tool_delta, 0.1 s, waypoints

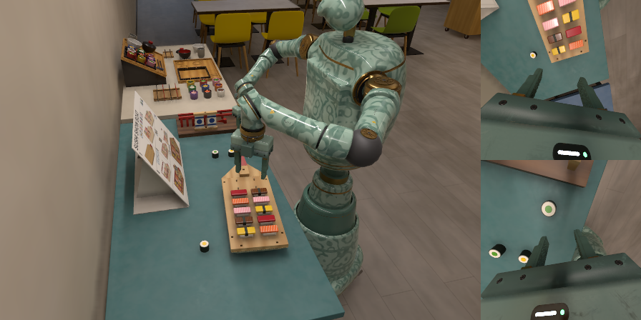R 29 870 1542, 1 100 3, 79 -3 62, 51. L 39 622 838, 0 100 0, 92 0 -39, 69. Base. Camera 1713, 1 57 82, 100 -1 0

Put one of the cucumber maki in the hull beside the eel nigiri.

R507499495 L500500501500500500500 B500500500
